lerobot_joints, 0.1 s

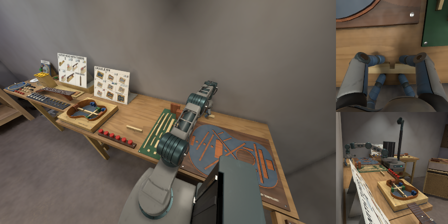R joints 97 5 63 42 1 75 -54, -69 -691 18, 0 0 -100, 66 -75 0, 58, tips 0 -38 157, 38 0 158, 0 38 157, -38 0 158. Torso joints 577. Base. Head -69 43. Camera -31 85 694, 26 -68 -68, -94 -35 0
{"j1.pos": 96.6, "j2.pos": 5.0, "j3.pos": 62.8, "j4.pos": 41.6, "j5.pos": 0.8, "j6.pos": 75.4, "j7.pos": -53.8, "grip.pos": 36, "thumb_x.pos": 0.0, "thumb_y.pos": -38.2, "thumb_z.pos": 157.3, "index_x.pos": 37.9, "index_y.pos": 0.0, "index_z.pos": 157.6, "middle_x.pos": 0.0, "middle_y.pos": 38.4, "middle_z.pos": 157.4, "ring_x.pos": -38.4, "ring_y.pos": 0.0, "ring_z.pos": 157.7, "t1.pos": 576.8, "forward.pos": 0.0, "left.pos": 0.0, "turn_left.pos": 0.0, "pan.pos": -69.3, "tilt.pos": 43.1}

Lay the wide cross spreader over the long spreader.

{"j1.pos": 96.5, "j2.pos": 5.1, "j3.pos": 62.7, "j4.pos": 41.7, "j5.pos": 0.8, "j6.pos": 75.3, "j7.pos": -53.8, "grip.pos": 32, "thumb_x.pos": 0.0, "thumb_y.pos": -32.3, "thumb_z.pos": 157.4, "index_x.pos": 32.1, "index_y.pos": 0.0, "index_z.pos": 157.7, "middle_x.pos": 0.0, "middle_y.pos": 32.6, "middle_z.pos": 157.5, "ring_x.pos": -32.6, "ring_y.pos": 0.0, "ring_z.pos": 157.7, "t1.pos": 576.7, "forward.pos": -0.1, "left.pos": 0.0, "turn_left.pos": 0.0, "pan.pos": -69.2, "tilt.pos": 43.1}
